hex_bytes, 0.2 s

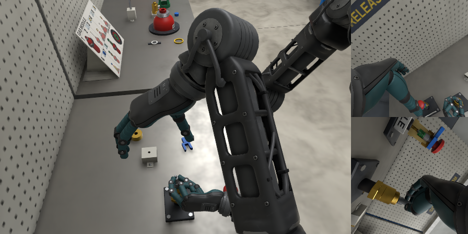R -25 668 436, -56 1 83, -82 -15 -55, 7, tips 15 36 124, 24 57 125, 7 58 125, -10 43 56. L -51 370 331, 0 100 0, 100 0 8, 96, tips 15 12 123, 21 -106 124, 4 -106 125, -13 -107 122. Base. Camera 1669, -3 69 72, 100 5 0

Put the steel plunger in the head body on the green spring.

800800800800800800FFF800800800800800800800800800800800800800800800800800800000800800800800800800800800800800800800800800800
